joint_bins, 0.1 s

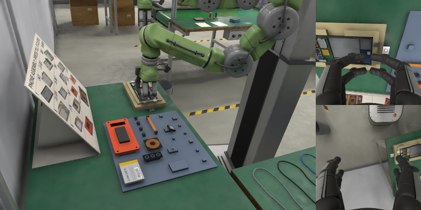R joints 6 -23 94 47 107 163 10, 472 -241 213, 0 0 -100, 0 100 0, 126, tips 18 -74 147, 18 74 147, -18 74 147, -18 -74 147. L joints -12 0 21 88 135 130 69, 492 108 35, 10 -4 -99, -23 97 -6, 7, tips 18 11 131, 18 -11 131, -18 -11 131, -18 11 131. Torso joints 751. Camera 558 938 537, -12 -83 -54, -99 12 5

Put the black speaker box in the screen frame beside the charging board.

128 128 128 128 128 128 128 255 128 128 128 128 128 128 128 128 128 128 128 128 129 124 130 133 125 129 126 36 128 132 128 128 124 128 128 124 128 128 132 128 128
